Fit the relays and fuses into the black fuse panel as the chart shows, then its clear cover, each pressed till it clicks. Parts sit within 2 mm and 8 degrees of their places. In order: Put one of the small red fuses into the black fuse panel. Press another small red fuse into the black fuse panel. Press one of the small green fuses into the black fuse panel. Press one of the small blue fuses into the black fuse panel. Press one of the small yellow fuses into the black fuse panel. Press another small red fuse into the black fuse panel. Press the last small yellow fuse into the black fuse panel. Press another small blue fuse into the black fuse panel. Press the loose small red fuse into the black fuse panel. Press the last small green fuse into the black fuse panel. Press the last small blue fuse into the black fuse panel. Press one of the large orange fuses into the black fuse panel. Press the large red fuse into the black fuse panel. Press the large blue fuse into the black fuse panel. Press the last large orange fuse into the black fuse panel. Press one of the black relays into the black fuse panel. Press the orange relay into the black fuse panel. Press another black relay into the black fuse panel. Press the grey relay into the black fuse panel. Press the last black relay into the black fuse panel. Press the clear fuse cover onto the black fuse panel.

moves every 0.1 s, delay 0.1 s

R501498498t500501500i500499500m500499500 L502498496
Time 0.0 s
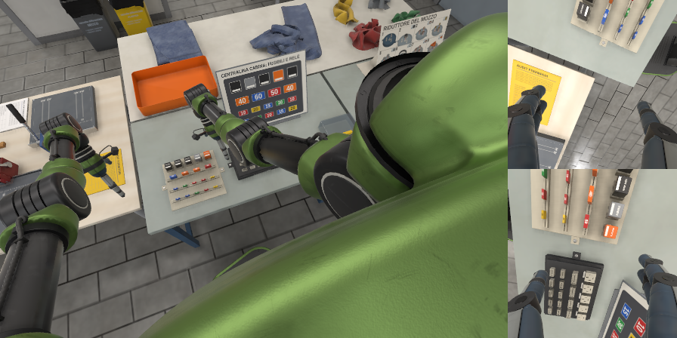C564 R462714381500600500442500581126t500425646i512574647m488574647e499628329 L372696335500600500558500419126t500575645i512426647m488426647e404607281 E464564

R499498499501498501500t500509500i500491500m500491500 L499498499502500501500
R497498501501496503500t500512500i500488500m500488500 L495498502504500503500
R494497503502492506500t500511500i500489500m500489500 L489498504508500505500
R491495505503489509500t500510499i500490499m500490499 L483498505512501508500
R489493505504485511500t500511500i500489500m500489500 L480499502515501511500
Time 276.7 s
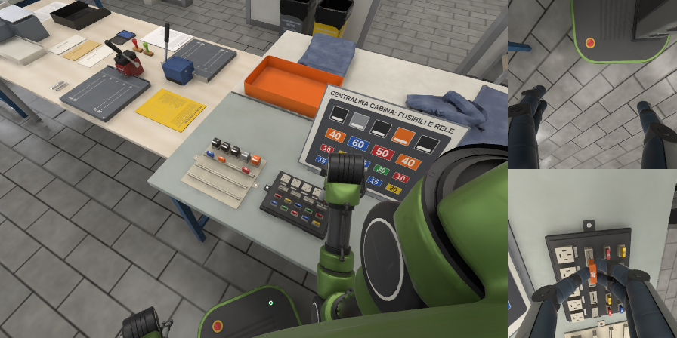C556 R557670334493599489453487413002t500490644i512510646m488510647e545657251 L431734233496600503523504403126t500575645i512426647m488426647e468643181 E479556

R501506499t500525485m500476487
hold
hold
R500500500
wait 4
R500500500
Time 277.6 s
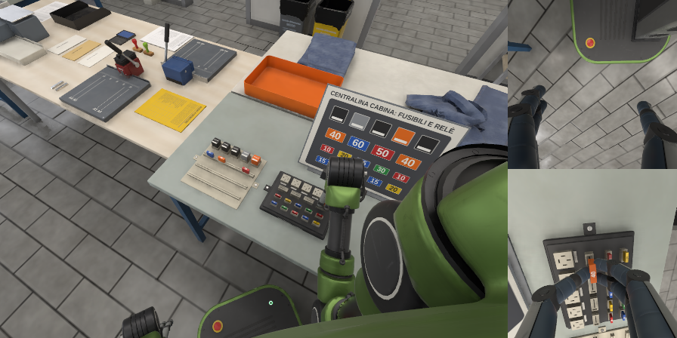C556 R558673333494599489453488413003t500490644i512510646m488510647e545656248 L431734233496600503523504403126t500575645i512426647m488426647e468643181 E479556

R500501501499499500500
R500502501
R500504501
R500505500
R500506499t500524486
R500507499
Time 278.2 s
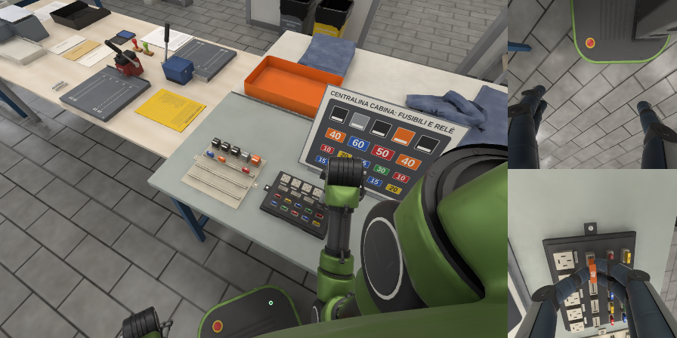C556 R558674333494599488453487413003t500490644i512510646m488510647e545656249 L431734233496600503523504403126t500575645i512426647m488426647e468643181 E479556

R500508499
R500509500
R500510500
R500510500
R500511500
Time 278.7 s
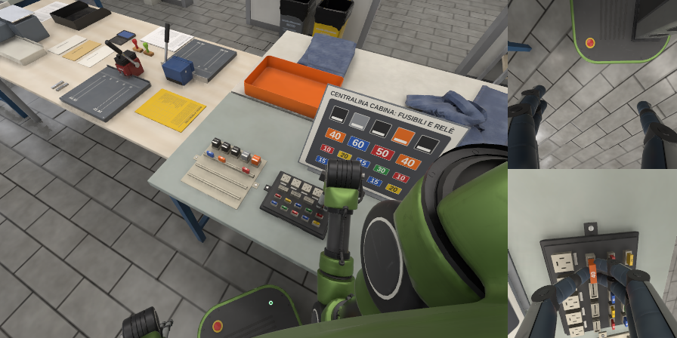C556 R558676334494599489453487413002t500490644i512510646m488510646e545656248 L431734234496600503523504403126t500575645i512426647m488426647e468643181 E479556

R500511500
hold
hold
R500503500t500522489i500479490m500478489
R500500500t500510496i500490496m500490496
R500499500t500499500i500501500m500500501
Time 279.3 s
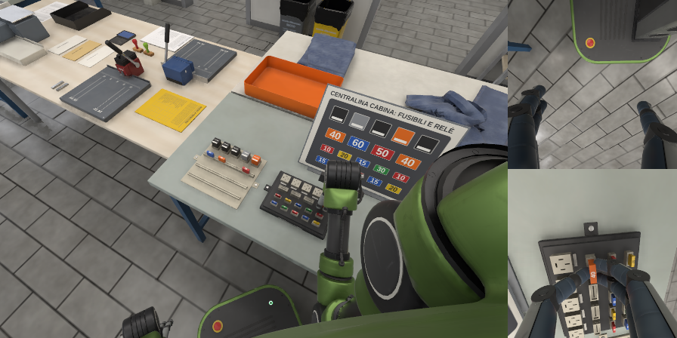C556 R558677334494599489453487413003t500490644i512510646m488509646e545656247 L431734234496600503523504403126t500575645i512426647m488426647e468643181 E479556

R500497500t500499500i500502500m500502500
R500493500t500498500i500503500m500503500
R500488500t500497499i500503499m500503499
R500483500t500497499m500503499
R498480501i500503500m500503500
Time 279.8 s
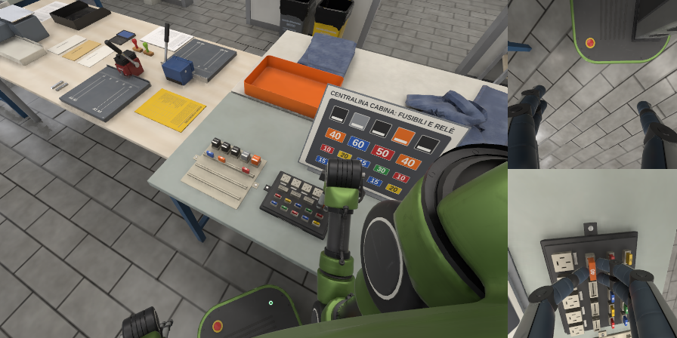C556 R558675333494599488453487413010t500486644i512514646m488513646e545656248 L431734233496600503523504403126t500575645i512426647m488426647e468643181 E479556

R490480506t500498501m500503500
R478481512501500500500t500498502i500502501
R464487520t500498501
R454493526
R446497530501501500500t500499500
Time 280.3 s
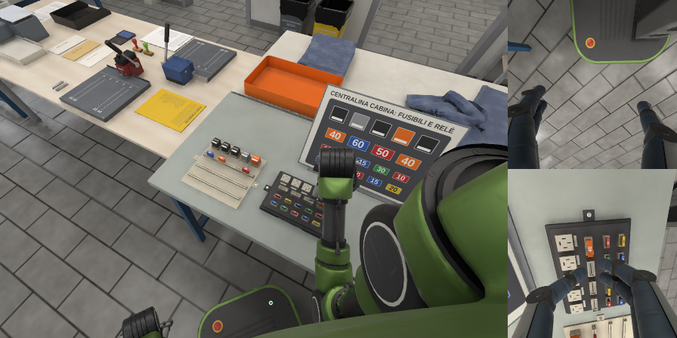C556 R552668337494599489453488412016t500483645i512516647m488516646e546657255 L431734233496600503523504403126t500575645i512426647m488426647e468643181 E479556

R442499532
R440499533
R439500533501500500500
R439499533
R439499533501500500500
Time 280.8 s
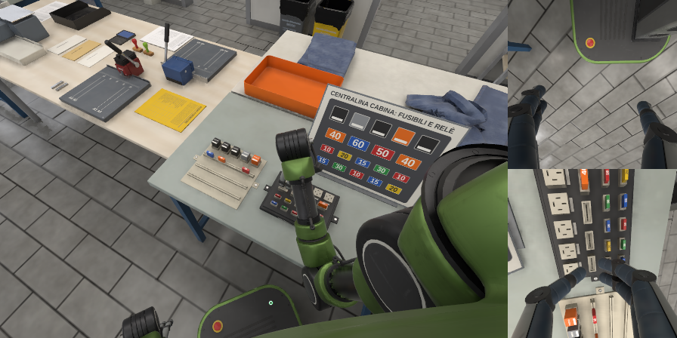C556 R527668351495599490452489413017t500483645i512517647m488516646e544657271 L431734233496600503523504403126t500575645i512426647m488426647e468643181 E479556

R440499533
R440500533501501500500
R441502533
R445506531
R458518523502500500500
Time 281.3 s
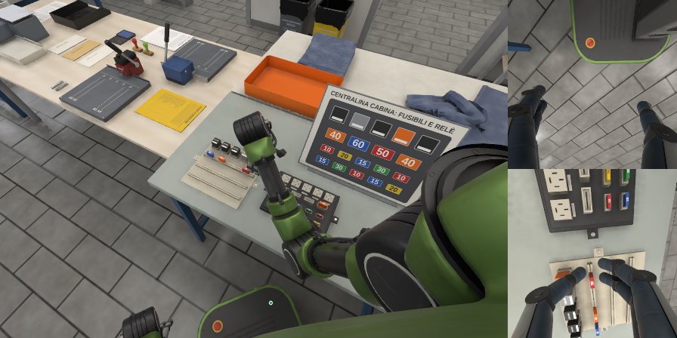C556 R502668365496599491452490413017t500483645i512517647m488516646e533653288 L431734233496600503523504403126t500575645i512426647m488426647e468643181 E479556

R473528514
R487532506
R496529502
R499521500
R500513500
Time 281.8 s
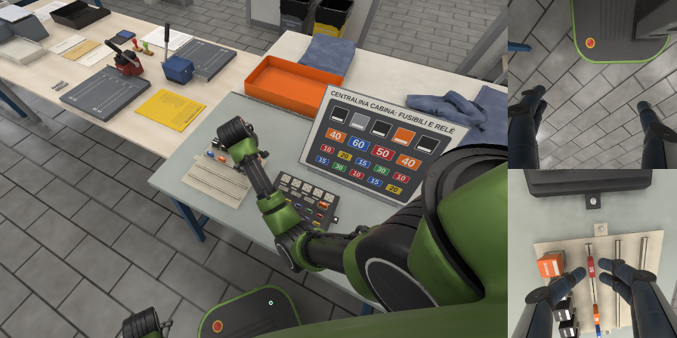C556 R493679371496600492452491413017t500483645i512517647m488516646e529651291 L431734233496600503523504403126t500575645i512426647m488426647e468643181 E479556

hold
R501502499
hold
hold
hold
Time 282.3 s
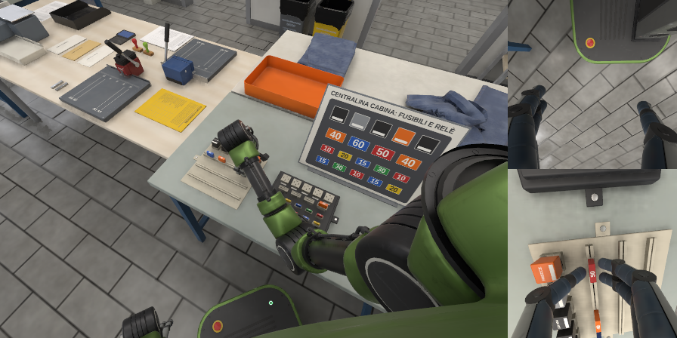C556 R493681371496600492452491413017t500483645i512517647m488516646e530651290 L431734233496600503523504403126t500575645i512426647m488426647e468643181 E479556

hold
Rt500504500i500495500m500496500
hold
Rt500504500i500495500m500496500
Rt500504500i500495500m500496500
Rt500504500i500495500m500496500
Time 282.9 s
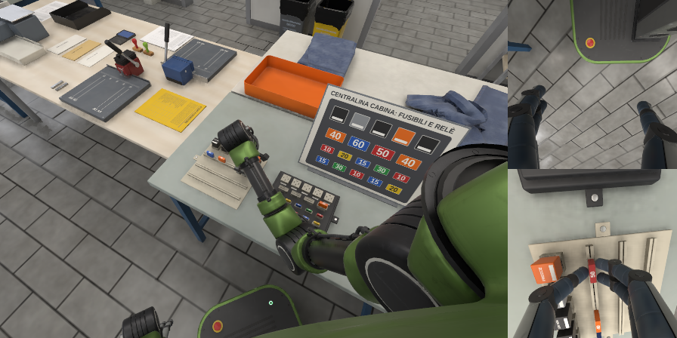C556 R493681371496600492452491413009t500487645i512512647m488513646e530652290 L431734233496600503523504403126t500575645i512426647m488426647e468643181 E479556

Rt500499500i500494500m500496500
Rt500505498i500495498m500497499
Rt500516492i500488494m500489495
Rt500526486i500481490m500482491
Rt500527484i500479488m500480489
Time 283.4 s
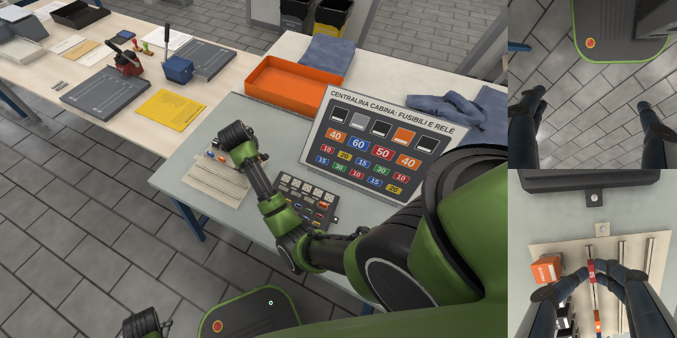C556 R493681371496600492452491413004t500489645i512509647m488510646e530652290 L431734233496600503523504403126t500575645i512426647m488426647e468643181 E479556

R500497499i500478488
R500492499
R501484499m500480490
R501475499t500525486
R507469496
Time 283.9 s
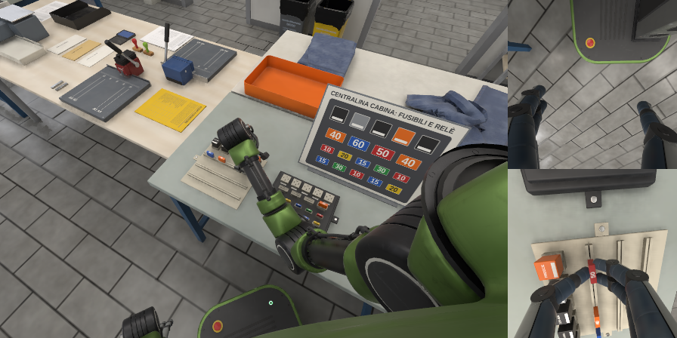C556 R493679371496600492452491413003t500490644i512509646m488510646e529651291 L431734233496600503523504403126t500575645i512426647m488426647e468643181 E479556

R518467490
R533472481499500501500
R547483472
R556492467
R561497464498500500500
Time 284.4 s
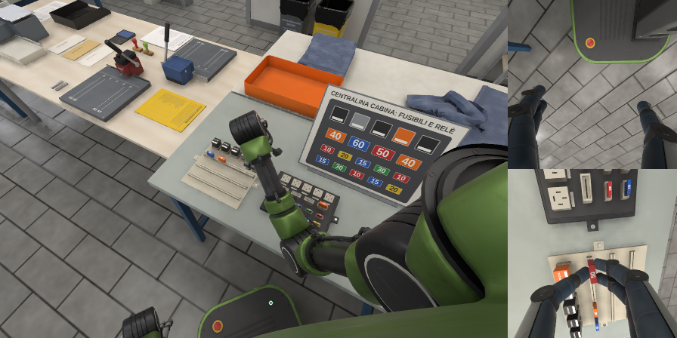C556 R504668365495600492452491413003t500490644i512509646m488510646e532652289 L431734233496600503523504403126t500575645i512426647m488426647e469643181 E479556

R562499464
R562500464498499500500
R561500464
R561500464
R557500466499500500500
